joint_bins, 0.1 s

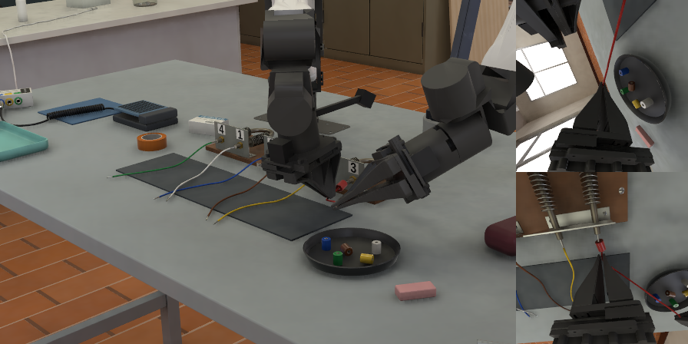R joints 39 61 36 88 83 40, 377 21 846, -15 4 -99, 3 100 4, 5. L joints 11 14 136 -35 72 58, 487 127 885, 79 -47 -40, -10 53 -84, 1. Camera 1302 758 1293, -68 -65 -33, -68 73 -4

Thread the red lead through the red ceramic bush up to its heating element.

128 128 128 128 128 128 17 128 128 128 128 128 128 0
